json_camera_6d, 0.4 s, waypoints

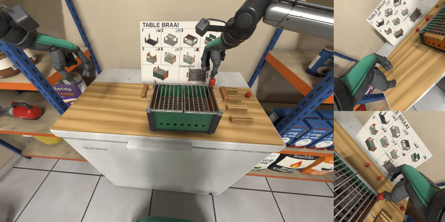R 159 -150 475, 6 69 72, -17 -71 69, 39, tips 14 21 124, 24 75 125, 6 74 125, -10 40 66, -22 39 59. L -282 -111 406, 2 70 71, -35 67 -65, 36, tips 15 -21 125, 24 -72 125, 6 -73 126, -10 -40 66, -22 -39 60. Base. Head 5 36. Camera 402, -2 -70 -72
{"right": {"position": [0.159, -0.150, 0.475], "rotation": [-0.983, 0.163, -0.080, -0.173, -0.706, 0.687], "gripper": 0.039, "thumb": [0.014, 0.021, 0.124], "index": [0.024, 0.075, 0.125], "middle": [0.006, 0.074, 0.125], "ring": [-0.010, 0.040, 0.066], "little": [-0.022, 0.039, 0.059]}, "left": {"position": [-0.282, -0.111, 0.406], "rotation": [0.935, 0.239, -0.262, -0.354, 0.668, -0.654], "gripper": 0.036, "thumb": [0.015, -0.021, 0.125], "index": [0.024, -0.072, 0.125], "middle": [0.006, -0.073, 0.126], "ring": [-0.010, -0.040, 0.066], "little": [-0.022, -0.039, 0.060]}, "base": [0.000, 0.000, 0.000], "head": [0.094, 0.625]}

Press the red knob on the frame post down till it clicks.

{"right": {"position": [0.163, -0.138, 0.494], "rotation": [-0.983, 0.165, -0.075, -0.171, -0.709, 0.684], "gripper": 0.046, "thumb": [0.019, 0.014, 0.126], "index": [0.024, 0.074, 0.125], "middle": [0.005, 0.074, 0.125], "ring": [-0.010, 0.040, 0.066], "little": [-0.022, 0.039, 0.059]}, "left": {"position": [-0.281, -0.113, 0.408], "rotation": [0.935, 0.239, -0.262, -0.354, 0.666, -0.657], "gripper": 0.036, "thumb": [0.015, -0.021, 0.125], "index": [0.024, -0.072, 0.125], "middle": [0.006, -0.073, 0.126], "ring": [-0.010, -0.040, 0.065], "little": [-0.021, -0.039, 0.060]}, "base": [0.000, 0.000, 0.000], "head": [0.095, 0.626]}
